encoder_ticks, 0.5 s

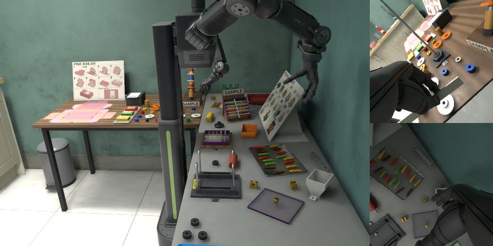R joints -43 129 21 99 119 -68 12, 420 -359 377, -70 -12 -71, 70 13 -71, 81, tips 13 -10 103, 18 89 104, 3 90 105, -11 90 102, -24 88 86. L joints 48 92 -121 126 -113 67 35, 39 400 139, -8 0 -100, 99 -9 -8, 0, tips 12 -35 104, 21 -44 105, 2 -45 105, -8 -35 49, -18 -34 44. Torso joints 833. Base. Camera 178 -1492 716, -13 92 -37, 99 12 -6
1564,3521,2285,3173,3405,1276,2187,81,13,-10,103,18,89,104,3,90,105,-11,90,102,-24,88,86,2589,3099,676,3483,768,2807,2447,0,12,-35,104,21,-44,105,2,-45,105,-8,-35,49,-18,-34,44,833,0,0,2048

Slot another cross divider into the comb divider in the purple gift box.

1564,3521,2284,3174,3403,1277,2188,81,13,-10,103,18,89,104,3,90,105,-11,90,102,-24,88,86,2571,2831,694,3558,764,2839,2786,0,16,-62,88,15,-28,97,4,-32,98,-9,-36,48,-18,-35,43,834,0,0,2048
